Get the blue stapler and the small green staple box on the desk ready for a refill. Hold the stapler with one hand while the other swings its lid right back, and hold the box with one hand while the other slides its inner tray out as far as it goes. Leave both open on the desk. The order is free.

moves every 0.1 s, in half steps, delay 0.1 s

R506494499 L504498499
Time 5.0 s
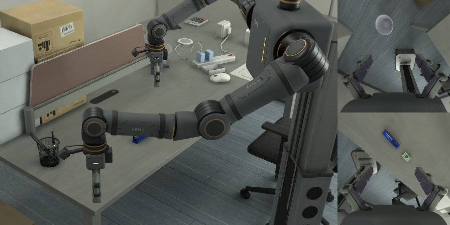C529 R496731725500600500486500599106e564631741 L458731542500600500486500599106e539675553

R506496503
R502500512502494502500
R498506530501486506500e514528504
R496516552503474508500e532552506
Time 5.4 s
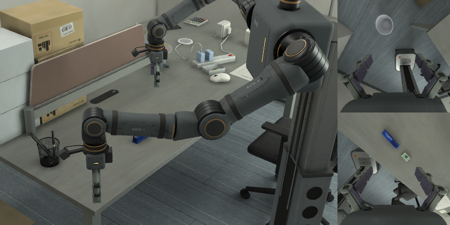C529 R496731726500600500484500599106e564630741 L458731542500600500486500599106e539675553

R497530572503464508500e544576505
R505546589505456509500e544588499
R516564595507450507500e545602493
R529580588508444503500e544612483
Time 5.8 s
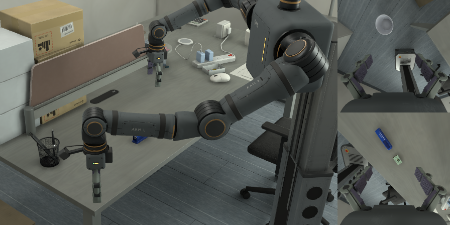C529 R494736738495600501465498594106e569640742 L458731542500600500486500599106e539675553

R545594574506442499500
R554602553503442494500
R558602533501446492500
R557594515499452490500
